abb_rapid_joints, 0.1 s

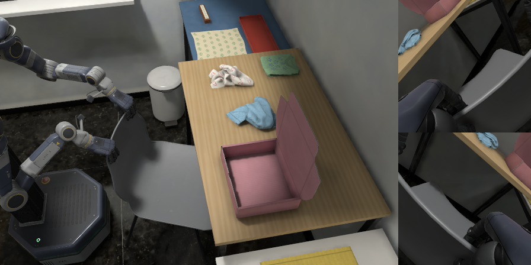R joints -87 -13 52 115 -19 -76 44, 410 -107 778, 8 -2 -100, 99 -11 9, 2, tips 15 31 125, 21 48 123, 5 49 123, -12 49 121, -27 50 109. L joints 59 32 -86 100 34 -58 0, 486 100 782, 7 -7 -99, -83 55 -10, 2, tips 15 -34 124, 22 -50 124, 4 -52 124, -13 -53 123, -27 -53 109. Torso joints 540. Base. Camera 649 -1024 1996, 10 62 -78, 99 -17 -1
T_ROB_R: MoveAbsJ [-87.5,-12.5,51.8,114.7,-19.4,-76.5,44.3], vmax, fine, tool0;
T_ROB_R: g_MoveTo 2.5;
T_ROB_R: Set_thumb [14.6,31.1,124.9];
T_ROB_R: Set_index [20.9,48.1,123.1];
T_ROB_R: Set_middle [5.5,49.1,122.5];
T_ROB_R: Set_ring [-11.6,49.3,121.0];
T_ROB_R: Set_little [-27.0,49.9,109.0];
T_ROB_L: MoveAbsJ [59.5,32.1,-86.3,100.0,33.9,-57.6,-0.5], vmax, fine, tool0;
T_ROB_L: g_MoveTo 2.4;
T_ROB_L: Set_thumb [15.4,-33.9,124.4];
T_ROB_L: Set_index [21.6,-50.5,124.0];
T_ROB_L: Set_middle [4.2,-52.1,124.1];
T_ROB_L: Set_ring [-12.6,-52.9,122.6];
T_ROB_L: Set_little [-27.4,-53.5,109.3];
Set_torso [540.3];
Set_base [0.0,0.0,0.0];

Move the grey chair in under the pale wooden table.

T_ROB_R: MoveAbsJ [-87.7,-14.6,54.0,117.2,-16.5,-76.5,42.2], vmax, fine, tool0;
T_ROB_R: g_MoveTo 0.0;
T_ROB_R: Set_thumb [21.0,76.5,101.5];
T_ROB_R: Set_index [19.1,32.1,114.1];
T_ROB_R: Set_middle [5.1,43.9,120.0];
T_ROB_R: Set_ring [-11.2,45.6,119.2];
T_ROB_R: Set_little [-26.3,49.8,108.9];
T_ROB_L: MoveAbsJ [59.1,30.4,-86.2,101.6,30.4,-58.9,2.9], vmax, fine, tool0;
T_ROB_L: g_MoveTo 0.0;
T_ROB_L: Set_thumb [20.9,-76.8,101.3];
T_ROB_L: Set_index [19.0,-32.4,114.2];
T_ROB_L: Set_middle [4.7,-43.0,119.1];
T_ROB_L: Set_ring [-11.5,-45.5,119.4];
T_ROB_L: Set_little [-26.4,-49.5,108.9];
Set_base [0.6,0.1,0.0];
